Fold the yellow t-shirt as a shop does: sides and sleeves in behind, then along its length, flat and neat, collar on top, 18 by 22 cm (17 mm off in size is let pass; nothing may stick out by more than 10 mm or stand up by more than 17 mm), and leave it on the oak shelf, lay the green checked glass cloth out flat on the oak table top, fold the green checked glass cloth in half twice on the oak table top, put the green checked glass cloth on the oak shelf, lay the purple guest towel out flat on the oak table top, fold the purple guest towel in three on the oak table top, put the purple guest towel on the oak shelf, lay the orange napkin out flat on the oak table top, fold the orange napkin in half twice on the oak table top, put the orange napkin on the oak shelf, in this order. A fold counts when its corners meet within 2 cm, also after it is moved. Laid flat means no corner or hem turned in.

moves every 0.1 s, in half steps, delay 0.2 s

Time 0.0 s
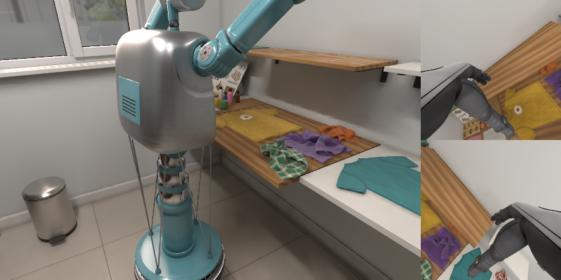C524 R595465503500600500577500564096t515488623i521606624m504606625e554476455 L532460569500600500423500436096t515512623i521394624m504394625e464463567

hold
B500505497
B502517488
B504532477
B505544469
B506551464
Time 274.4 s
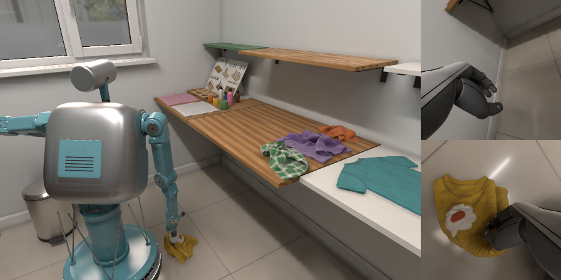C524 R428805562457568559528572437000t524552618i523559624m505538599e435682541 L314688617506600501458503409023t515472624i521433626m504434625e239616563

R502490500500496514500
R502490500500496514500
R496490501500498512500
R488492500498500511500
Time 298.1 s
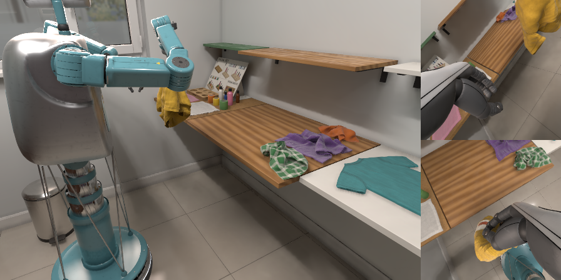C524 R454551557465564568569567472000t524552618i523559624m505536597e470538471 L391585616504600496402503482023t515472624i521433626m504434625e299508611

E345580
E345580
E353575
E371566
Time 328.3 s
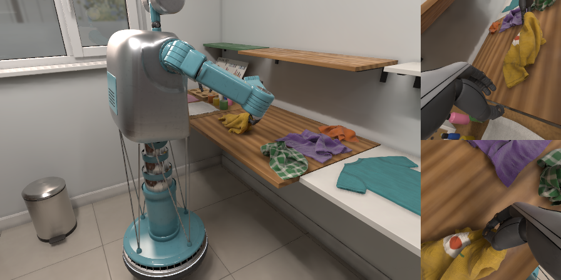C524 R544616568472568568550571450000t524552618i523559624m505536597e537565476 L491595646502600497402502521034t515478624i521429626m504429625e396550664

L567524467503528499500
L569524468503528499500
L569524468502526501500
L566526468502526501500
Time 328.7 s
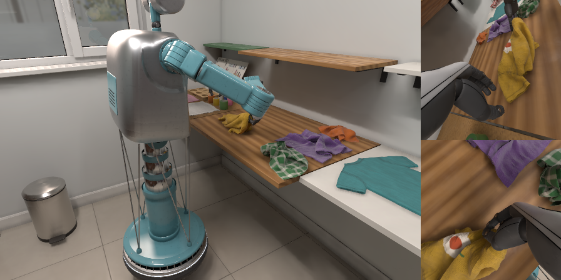C524 R544616568472568568550571450000t524552618i523559624m505536597e537565476 L505601639501600499409501541034t515478624i521429626m504429625e414562661

L562530468503526499500
L559536469501524498500
L559542469500524500500
L556544470500524500500
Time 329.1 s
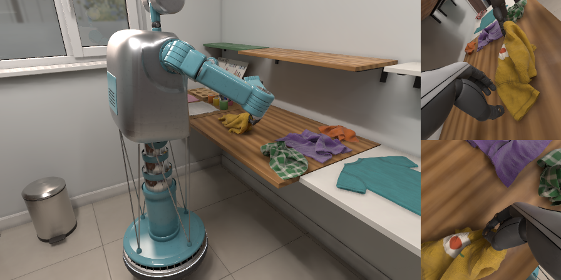C524 R544616568472568568550571450000t524552618i523559624m505536597e537565476 L520606632500600500419500558034t515478624i521429626m504429625e431567656

L554544469501524498500
L550542473501522498500
L543536476501518498500
L530524483500512500500
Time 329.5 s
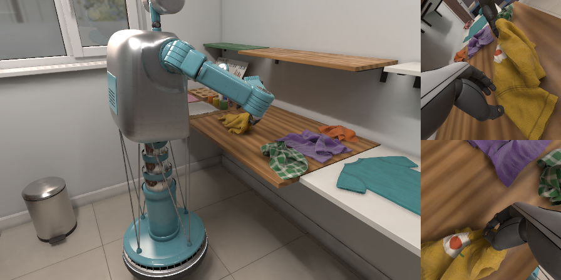C524 R544616568472568568550571450000t524552618i523559624m505536597e537565476 L532616625500600500431500572034t515478624i521428626m504429625e447569647

L517514491500508500500
L506506497
hold
hold
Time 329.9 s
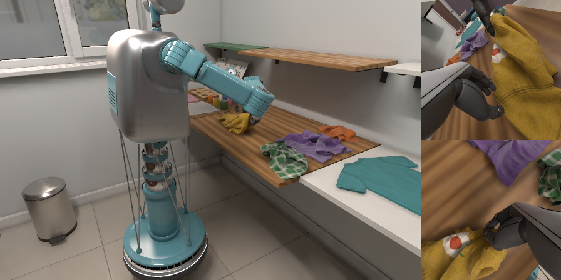C524 R544616568472568568550571450000t524552618i523559624m505536597e537565476 L539622622500600500439500579034t515478624i521428626m504429625e456569640

L499500502
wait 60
L500502500
L500506500
L501514498
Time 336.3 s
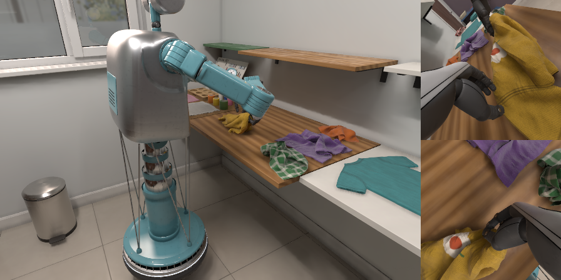C524 R544616568472568568550571450000t524552618i523559624m505536597e537565476 L539622622500600500439500579034t515478624i521428626m504429625e456569640

L501520498
L499524497
L499528497
L502526497
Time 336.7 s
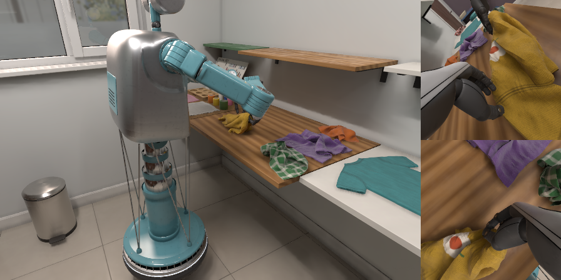C524 R544616568472568568550571450000t524552618i523559624m505536597e537565476 L539624621500600500439500579034t515478624i521428626m504429625e456569639

L501522498
L500518500
L500516500
L501512498
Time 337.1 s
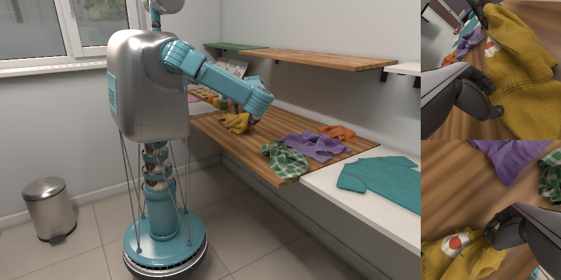C524 R544616568472568568550571450000t524552618i523559624m505536597e537565476 L539630621500600500439500579034t515478624i521428626m504429625e457571637

L501508498
L500506500
hold
Lm500499500
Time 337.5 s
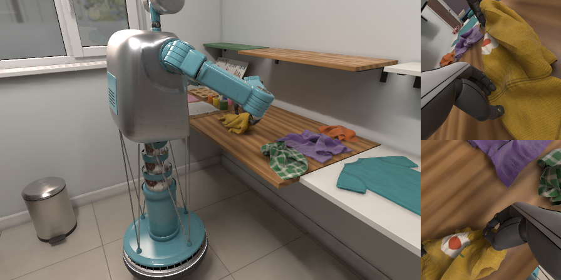C524 R544616568472568568550571450000t524552618i523559624m505536597e537565476 L539632621500600500439500579034t515478624i521429626m504429625e458572636

Li500499500
hold
Lm500499501
hold
hold
Lt500500501
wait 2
Lt500495500i500504500m500505500
Lt500493500i500505500
Li500505500m500506500
Lt500493500i500505500m500506500
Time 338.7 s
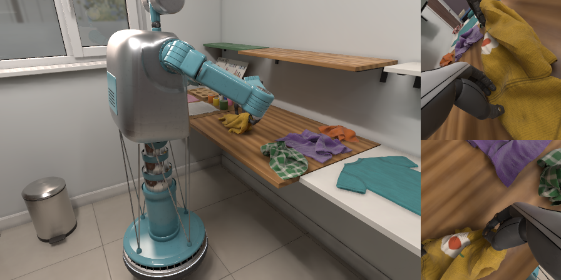C524 R544616568472568568550571450000t524552618i523559624m505536597e537565476 L539632621500600500439500579031t515477625i521430626m504430626e458572636

Lt500494500i500505500m500506500
Lt500494500i500506500m500506500
Lt500493500i500506500m500506500
Lt500493500i500506500m500506500
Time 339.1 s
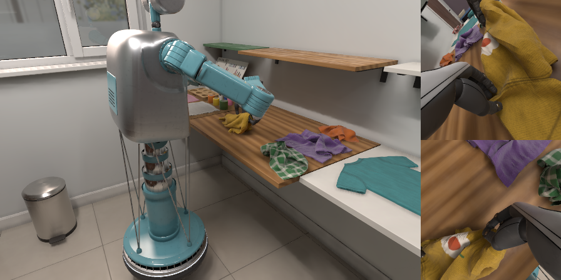C524 R544616568472568568550571450000t524552618i523559624m505536597e537565476 L539632621500600500439500579017t515469625i521436626m504437626e458572636

Lt500493499i500506499m500506499
Lt500492499i500507499m500506499
Lt500491499m500506499
Li500505500m500505500
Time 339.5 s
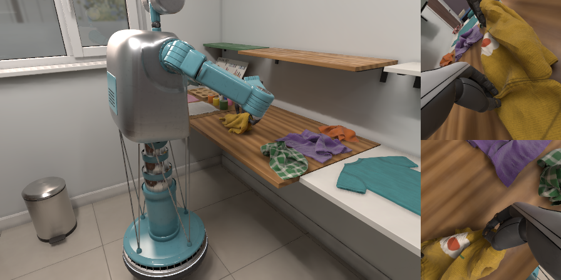C524 R544616568472568568550571450000t524552618i523559624m505536597e537565476 L539632621500600500439500579005t515463625i521442626m504444626e458572636

Lt500497499i500506500m500505500
Li500507499m500506499
L499506502i500508498m500507499
Lt501483494i499510496m500505497
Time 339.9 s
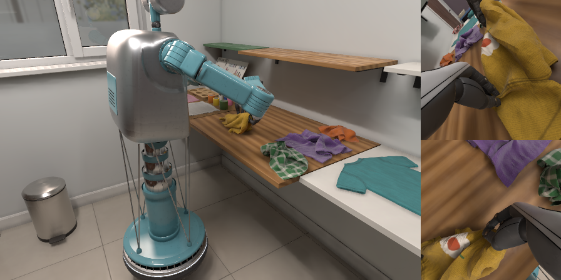C524 R544616568472568568550571450000t524552618i523559624m505536597e537565476 L539632621500600500439500579000t515462626i522446627m504448626e458572636

Lt503468487i497518491m501509494
Lt505456477i496526486m501513491
Lt505456477
hold
Lt505458477
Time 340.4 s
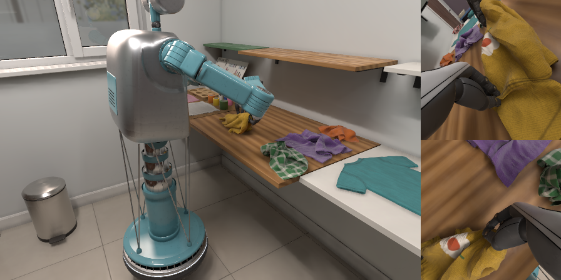C524 R544616568472568568550571450000t524552618i523559624m505536597e537565476 L539632621500600500439500579000t515461625i523448626m505449626e458572636

hold
hold
hold
hold
hold
hold
hold
hold
hold
Li496527485
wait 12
L498502499
L497498501
L497488501
L497478501
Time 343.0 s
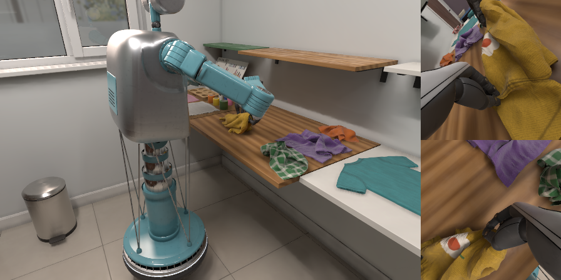C524 R544616568472568568550571450000t524552618i523559624m505536597e537565476 L539632621500600500439500579000t515461625i522447626m507448626e458572636

L498468499e493488517
L497466501e494486519
L497468501
L498474499
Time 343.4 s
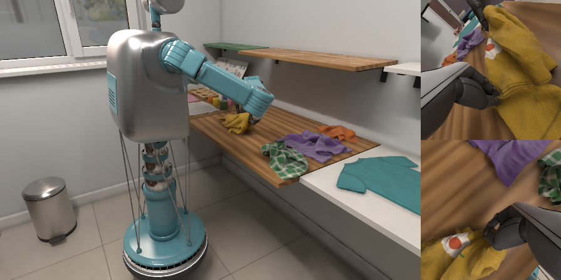C524 R544615568472568568550571450000t524552618i523559624m505536597e537565476 L539627621500600500439500579000t515460625i522447626m507448626e456571638

L500480500
L500488500
hold
hold
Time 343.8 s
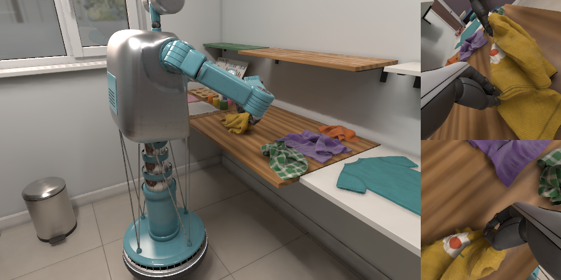C524 R544616568472568568550571450000t524552618i523559624m505536597e537565476 L538622621500600500439500579000t515460625i522447626m507448626e455569641

hold
hold
L500500500
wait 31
R500496500 L497494501501498498500
R499490502 L493488501
R497478501501498498500 L484476500502498497500
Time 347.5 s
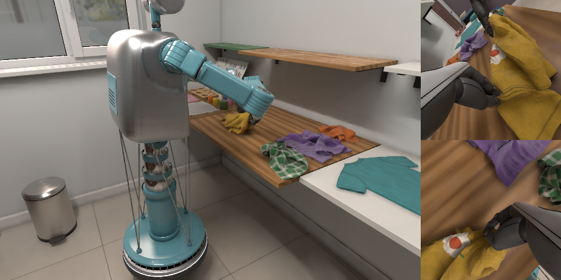C524 R544616568472568568550571450000t524552618i523559624m505536597e537565476 L538622621500600500439500579000t515460625i522447626m507448626e455568641

R495468502501496498500 L475464500505496496500
R495458502502496497500e510478499 L468454500506494494500
R495452502502494497500 L463446500506494494500
R495450502502494497500 L463444500507494492500
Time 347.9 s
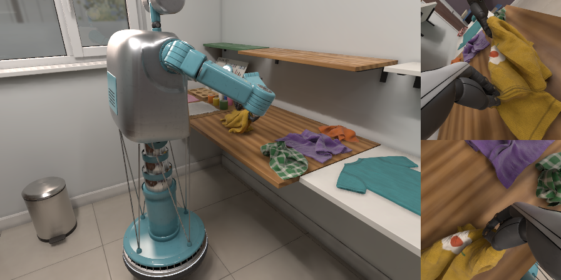C524 R544610569471568568552570452000t524552618i523559624m505536597e538563476 L534615621503600503437500577000t515460625i522448626m507448626e450569645

R493452501504494498500 L463444500507492492500
R493452501504494498500 L463444500506492494500
R494450503502494497500 L464444498506494494500
R492450502502494497500 L466444499507494492500
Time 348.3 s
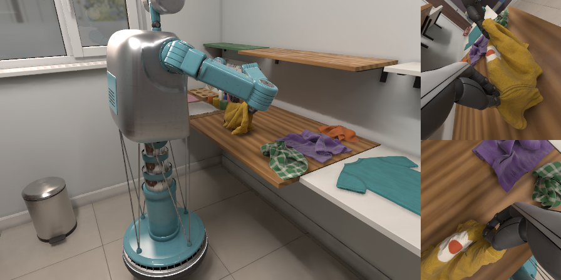C524 R542600569470567568556570455000t524552618i523559624m505536597e540559476 L527603621509599508432500574000t515460625i522448626m507448626e441566652

R490450501504494498500 L466444499507494492500
R488448500504494498500 L469442498507494492500
R487446502504496498500 L471440498505492491500
R486446501504496498500e510474503 L473440499505492491500
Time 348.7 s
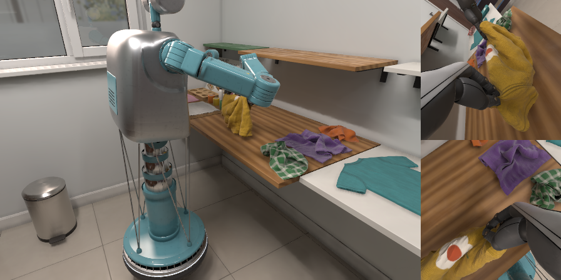C524 R540589569469566568559570459000t524552618i523559624m505536597e541555476 L519591621514598514429500571000t515460625i522448626m507448626e434563657

R486444501505496496500 L473440499506494490500
R486446501505494496500 L472440496508494491500
R484446500504494498500 L472438496508494491500
R484446500504496498500 L474438497507492492500
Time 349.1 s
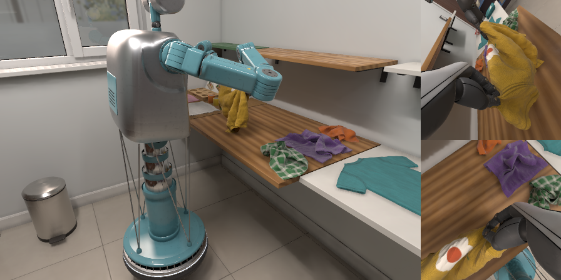C524 R537577569469565569562569463000t524552618i523559624m505536597e543550477 L514578621520596519426503567000t515460625i522448626m507448626e429558661

R484446500505496496500 L474440497505492491500
R486444501505496496500 L473440499506494490500
R486444501505496496500 L473440499508494491500
R486446501504494498500 L474440497508492491500
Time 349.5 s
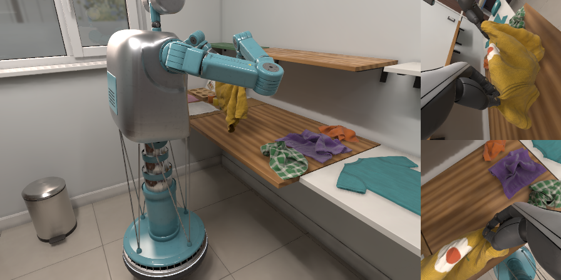C524 R534565569468564570566568468000t525552618i523559624m505536597e545546478 L508565620526593525422505563000t515460625i522448626m507448626e428553663

R486448501504494498500 L476440498508492491500
R487450499504496498500 L476446498505494491500
R487458499504496498500 L480454498504496493500
R493472501 L487468499503496495500
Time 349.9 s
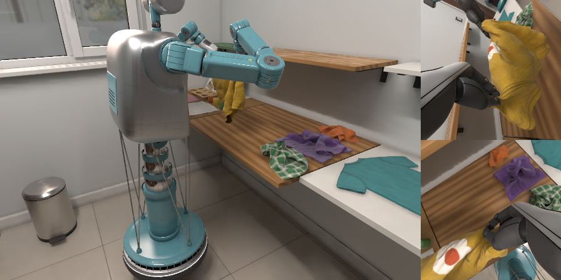C524 R531554570467562571568567472000t525552618i523559624m505536597e546540481 L503552620531590531420507559000t515460625i522448626m507448626e427547665

R497484501501500498500 L494482499
R499492502
L498498499502500501500
R500500500
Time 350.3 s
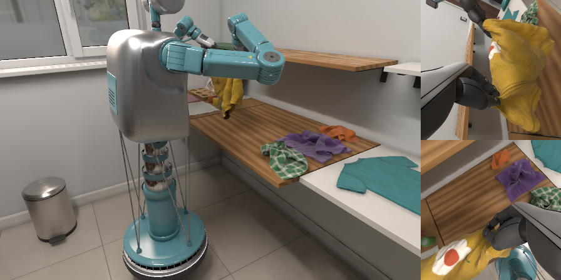C524 R529548570468562572570567474000t525552618i523559624m505536597e546537482 L500546620534588533419509557000t515460625i522448626m507449626e428543666

L500500500
hold
hold
hold
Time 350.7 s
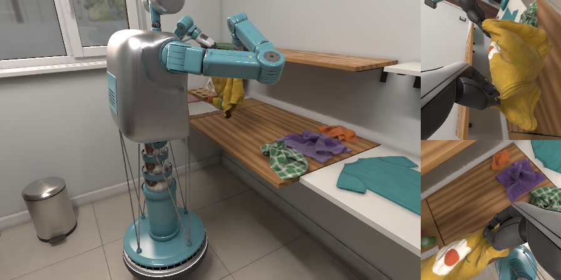C524 R529548570468562572570567474000t525552618i523559624m505536597e547537483 L500545620533588534419508557000t515460625i522448626m507449626e428543666

hold
hold
hold
hold
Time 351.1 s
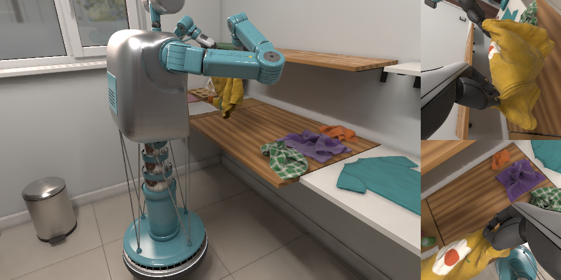C524 R529548570468562572570567474000t525552618i523559624m505536597e547537483 L500545620533588534419508557000t515460625i522448626m507449626e428543666

hold
hold
hold
hold
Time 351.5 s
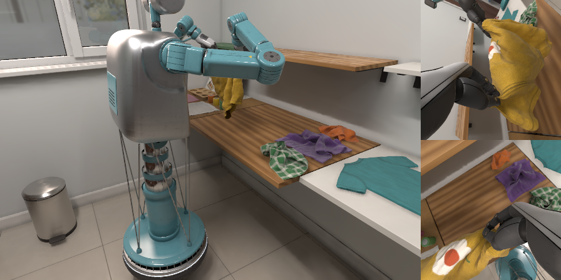C524 R529548570468562572570567474000t525552618i523559624m505536597e547537483 L500545620533588534419508557000t515460625i522448626m507449626e428543666

hold
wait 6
R500506500 L500506500
R498514499 L499514502497500501500
R498528499499500502500 L497530501496502502500
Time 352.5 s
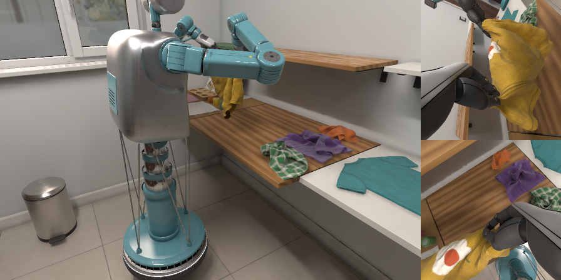C524 R529548570468562572570567474000t525552618i523559624m505536597e547537483 L500545620533588534419508557000t515460625i522448626m507449626e428543666

R497544501496500502500e497516489 L497544501497504505500
R497558501496500502500 L496556502496504507500
R497564501496502502500 L498564503493504508500
R497566501496502502500 L496566502493504508500
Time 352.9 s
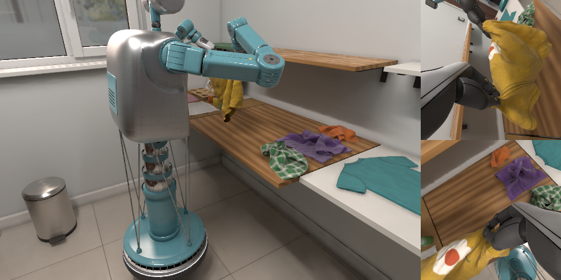C524 R529554570467562571569567473000t525552618i523559624m505536597e546539481 L500552620532589532419508558000t515460625i522448626m507449626e425546666

R496566502495502504500 L498566503494504506500
R501564503 L500564504494504506500
R506560506496502502500 L506562506494504506500
R515556511 L516558512496502507500
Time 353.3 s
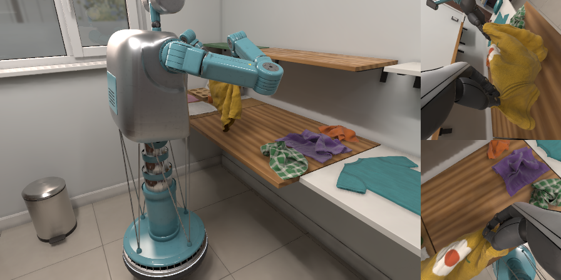C524 R528568570466564569567568470000t525552618i523559624m505536597e544546480 L499566620528592527421506560000t515460625i522448626m507448626e418552665

R523552516499504502500 L524556518496502507500
R532548520 L534552521497502505500
R536544522500504500500 L537550523500502504500
R537542523500506500500 L539548524500502504500
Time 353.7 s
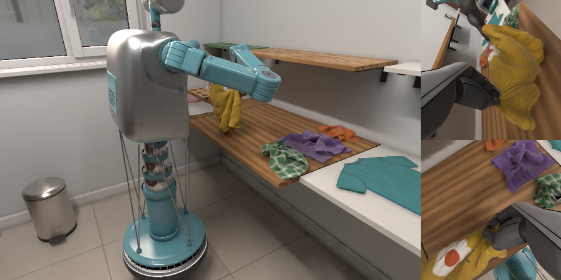C524 R531581572466564569566568468000t525552618i523559624m505536597e543553479 L502578623524594523422505562000t515460625i522448626m507449626e415556663

R539542524 L539548524498502503500
R539542524500504500500e498510515 L538548526498502503500
R538542522500506500500e498510515 L539550524498502503500e523512492
R537540523502506501500e496512516 L539548524500502504500
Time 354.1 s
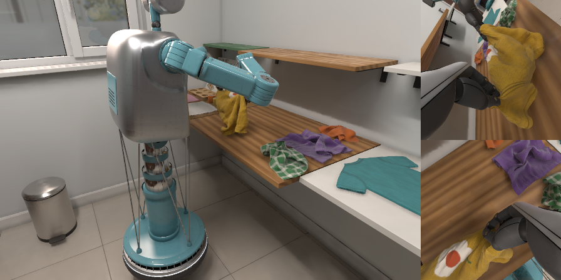C524 R539590578468564570564569466000t525552618i523559624m505536597e541557482 L510589628521595522423503563000t515460625i522448626m507449626e419561661

R539542524502504501500 L539546524500502504500
R542538524500504500500 L541544525
R543534526501504498500 L544540527
R546530528503506499500 L547536531
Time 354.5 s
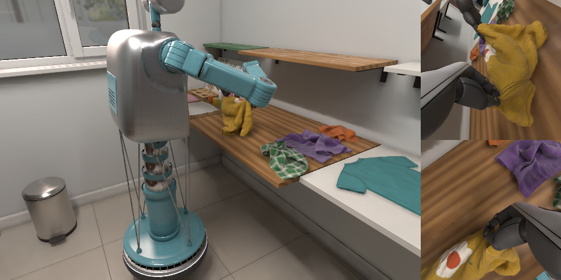C524 R547599583470563571563570465000t525552618i523559624m505536597e541559486 L518600633518596520424500564000t515460625i522448626m507449626e425563659

R548528529503506499500 L548534529503502499500
R549524530503504499500 L549534530
R549524530503504499500 L549532530504502498500
R549524530503506499500 L548532532
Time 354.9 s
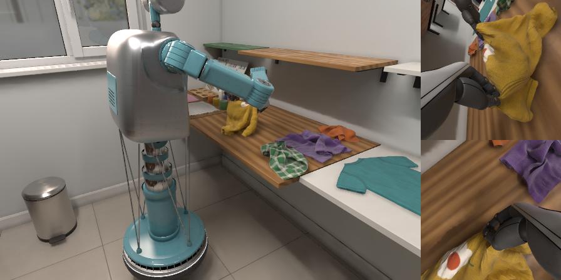C524 R557606589472563573561570463000t525552618i523559624m505536597e540561492 L528608639518596520424500565000t515460625i522448626m507449626e433566655

R548524529504506498500 L549532530502502497500
R548524529 L549532530
R549524528501504498500e493492549 L548532529504500498500
R544522527503506499500e492490551 L543530529504500498500
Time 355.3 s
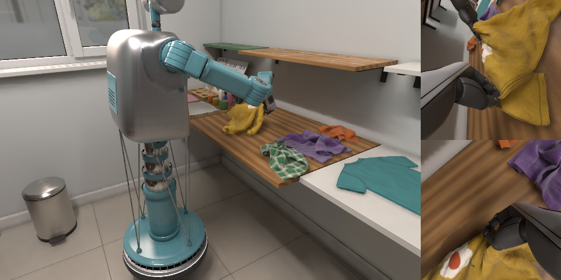C524 R568611596474561575560571463000t525552618i523559624m505536597e538562501 L539615646519596521425500566000t515460625i522448626m507449626e443567651

R539518524 L538526526
R526514515 L525516517
R517508507501502498500 L514510508
hold
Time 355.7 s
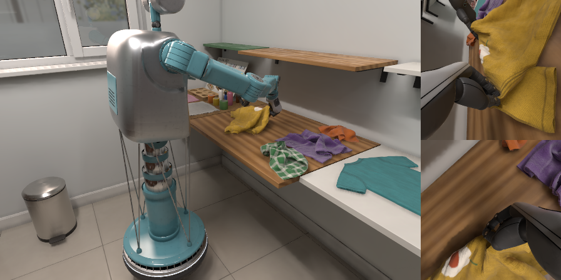C524 R577616602476560576560571463000t525552618i523559624m505536597e536560512 L549622652520595522426500567000t515460625i522448626m507449626e454565644

R502500501 L502502501
hold
hold
L500500500500502500500
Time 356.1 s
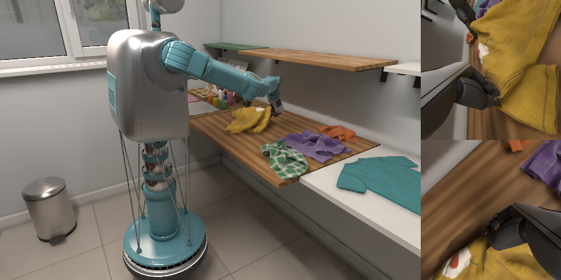C524 R579617603477560577560571463000t525552618i523559624m505536597e535560514 L551623653521595523425500567000t515460625i522448626m507449626e457565642

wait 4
Rt497513493
Rt496510495i497486494m500498498
Rt494495503i498502501m500506508
Rt492472509i501525505m499521520
Rt491449507i501541501m499548528
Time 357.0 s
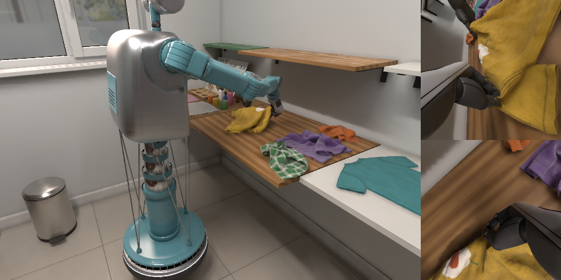C524 R579617603478560577560571462000t524552618i523559624m505536597e535560514 L551623653521595523426500567000t515460625i522448626m507449626e457565642

Rt493444502i499540497m499563521
Rt497461497i498523495
Rt499479497m500526500
Rm500509499
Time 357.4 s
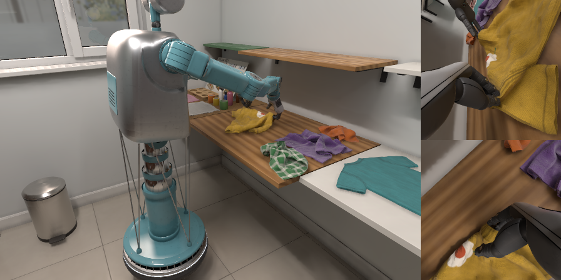C524 R579617603478560577560571462063t516509627i522594628m504580625e535560514 L551623653521595523426500567000t515460625i522448626m507449626e457565642

hold
hold
hold
hold
hold
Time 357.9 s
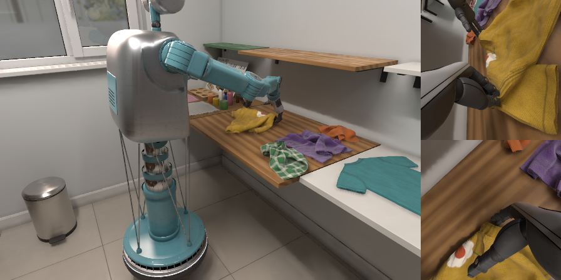C524 R579617603478560577560571462096t515488623i521605624m504606625e535560514 L551623653521595523426500567000t515460625i522448626m507449626e457565642

hold
R501498498498500499500
R502498497497498498500
R506496494493496496500
R508496491492494493500
R508494486491492492500
R508492482489490491500
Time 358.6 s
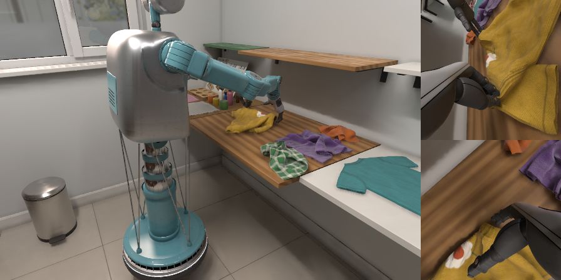C524 R580617602477562575561569461096t515488623i521605624m504606625e535559515 L551623653521595523426500567000t515460625i522448626m507449626e457565642

R507490483487488490500
R504488484488488493500
R500486484488488493500
R498484483489488491500
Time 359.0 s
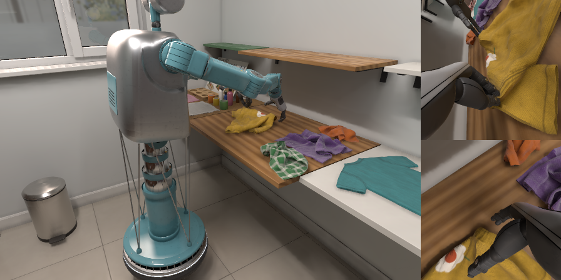C524 R582615598477569568568561461096t515488623i521605624m504606625e537557514 L551623653521595523426500567000t515460625i522448626m507449626e457565642

R498484483491488492500
R496484482490488494500
R496484482488486493500
R495484484488486493500
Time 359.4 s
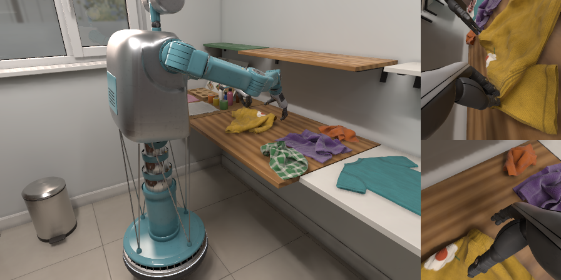C524 R581612594475576560575554462096t515488623i521605624m504606625e539555511 L551623653521595523426500567000t515460625i522448626m507449626e457565642

R497484485491486492500
R498484483491488492500
R496484482490488494500
R495484484490488494500
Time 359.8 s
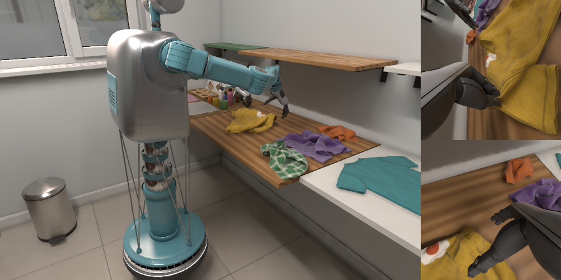C524 R581609590474582551582547466096t515488623i521605624m504606625e540553508 L551623653521595523426500567000t515460625i522448626m507449626e457565642

R498484483488486493500
R497484485489486491500
R497486485491488492500
R498488487491490495500
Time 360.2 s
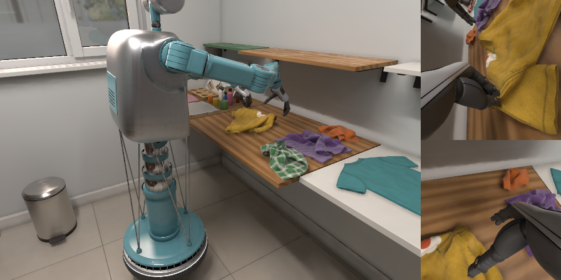C524 R580606586474587542587540471096t515488623i521605624m504606625e542551506 L551623653521595523426500567000t515460625i522448626m507449626e457565642

R499490490495494497500e506486494
R498494496497496498500
R499498497
hold
